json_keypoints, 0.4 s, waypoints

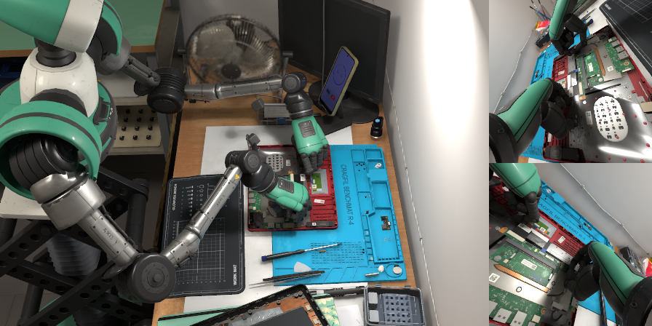R 510 -51 14, 0 1 -100, 100 -5 0, 0, tips 18 39 105, 19 52 106, 6 44 64, -10 42 57, -22 41 52. L 551 112 9, 0 -1 -100, -27 96 -1, 1, tips 18 -35 106, 18 -58 107, 6 -43 74, -10 -40 66, -21 -39 60. Base. Camera 438 -1183 1246, -2 73 -68, 100 -3 -6
{"right": {"points": [509.8, -51.3, 134.5, 499.5, -50.1, 14.5, 519.5, -51.1, 14.5], "thumb": [17.7, 38.5, 105.2], "index": [19.4, 51.8, 106.0], "middle": [6.4, 44.4, 64.2], "ring": [-10.0, 42.0, 57.3], "little": [-21.7, 41.1, 52.4]}, "left": {"points": [550.8, 113.2, 128.7, 548.2, 122.4, 8.6, 554.0, 102.3, 8.8], "thumb": [17.7, -34.9, 106.2], "index": [18.3, -58.4, 107.3], "middle": [6.3, -43.4, 74.3], "ring": [-9.7, -40.0, 66.2], "little": [-20.9, -39.3, 59.6]}, "base": [0.0, 0.0, 0.000]}

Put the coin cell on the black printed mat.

{"right": {"points": [511.8, -52.1, 138.2, 499.9, -50.8, 18.3, 522.9, -52.0, 18.2], "thumb": [17.8, 33.5, 106.2], "index": [18.2, 60.6, 107.3], "middle": [6.5, 43.9, 72.7], "ring": [-9.9, 40.5, 65.8], "little": [-21.7, 40.1, 56.0]}, "left": {"points": [550.2, 112.6, 124.1, 547.0, 123.0, 4.1, 552.9, 102.4, 4.1], "thumb": [17.9, -35.4, 106.6], "index": [17.3, -59.8, 109.0], "middle": [6.3, -43.4, 74.9], "ring": [-9.8, -40.0, 65.4], "little": [-20.6, -39.3, 59.7]}, "base": [-0.2, -0.1, 0.000]}
